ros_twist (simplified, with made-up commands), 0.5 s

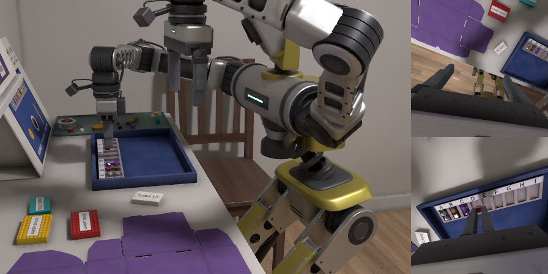R 453 -135 60, 0 0 -100, -22 -97 0, 11. L 378 205 263, 0 0 -100, 0 -100 0, 110. Base. Camera 674 960 456, -39 -86 -33, -92 40 2

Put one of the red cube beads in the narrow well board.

right_twist: {linear: {x: 0.004, y: 0.017, z: -0.034}, angular: {x: -0.01, y: 0.00, z: 0.06}}
right_gripper: {position: 0.000}
left_twist: {linear: {x: 0.000, y: 0.000, z: 0.000}, angular: {x: 0.00, y: 0.00, z: 0.00}}
left_gripper: {position: 0.110}
cmd_vel: {linear: {x: 0.000, y: 0.000}, angular: {z: 0.000}}
